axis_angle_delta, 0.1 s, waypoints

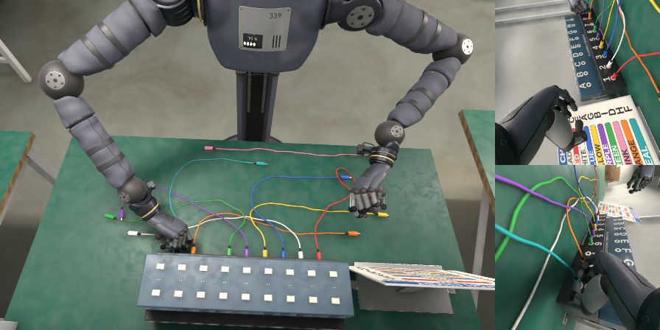R 571 -234 836, 68 -1 -73, 2 100 1, 1, tips 18 36 106, 19 59 108, 7 45 62, -10 43 55, -22 42 50. L 508 292 989, 83 27 -49, -38 91 -14, 10, tips 18 -29 106, 18 -65 108, 6 -43 74, -10 -41 65, -22 -39 59. Base. Camera 791 -37 1760, -49 1 -87, -2 100 2

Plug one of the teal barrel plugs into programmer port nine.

right position: 0.2 -0.1 0.0; rotation: 0.54 -0.84 -0.06 0.6; gripper: 0.0; thumb: 0.1 2.1 -1.4; index: 0.4 -2.2 -1.6; middle: 0.0 0.0 0.0; ring: 0.0 0.0 -0.1; little: 0.0 0.0 0.0
left position: -3.3 2.3 -2.4; rotation: -0.20 0.51 0.83 12.1; gripper: 1.0; thumb: 0.0 0.0 0.0; index: 0.1 0.0 0.0; ring: 0.0 0.0 -0.1; little: 0.1 0.0 0.0
base: 0.0 0.0 0.0
